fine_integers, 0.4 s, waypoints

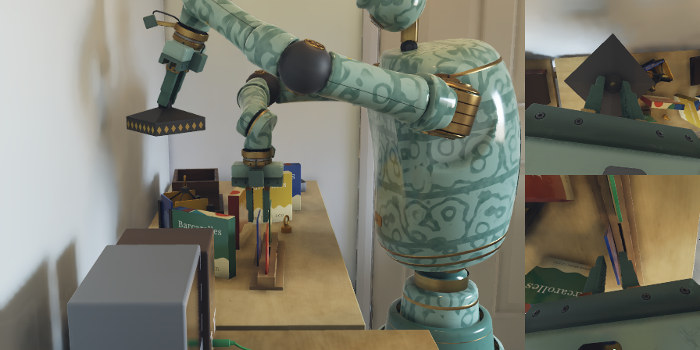R 438 32 872, -1 0 -100, -99 16 1, 22. L 628 98 1145, 37 -14 -92, -36 -93 0, 25. Base. Camera 554 1550 1310, -8 -97 -22, -100 8 0
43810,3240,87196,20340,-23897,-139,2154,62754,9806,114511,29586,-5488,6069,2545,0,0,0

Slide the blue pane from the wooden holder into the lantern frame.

43709,3294,86673,20354,-23901,-142,0,62745,9823,114535,29583,-5488,6076,1854,-2,5,1
